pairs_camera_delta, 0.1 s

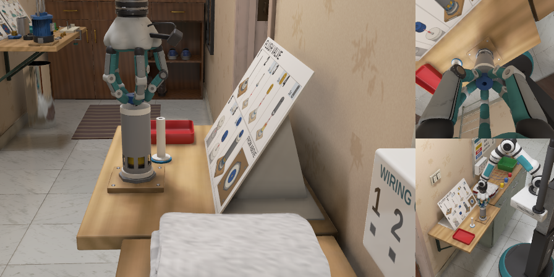R -142 -85 946, -2 94 33, -100 0 -7, 29, tips 0 -23 146, 22 -7 146, 13 18 146, -13 18 147, -22 -7 146. Camera 1157, 2 -94 -33

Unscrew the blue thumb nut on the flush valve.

position x=+1 y=-1 z=-1 rotation rx=-0.6 ry=+4.8 rz=+1.5 grip=+1 thumb thumb_x=+0 thumb_y=+0 thumb_z=+0 index index_x=+1 index_y=+0 index_z=+0 middle middle_x=+0 middle_y=+1 middle_z=+0 ring ring_x=-1 ring_y=-1 ring_z=+0 little little_x=+0 little_y=+0 little_z=+0
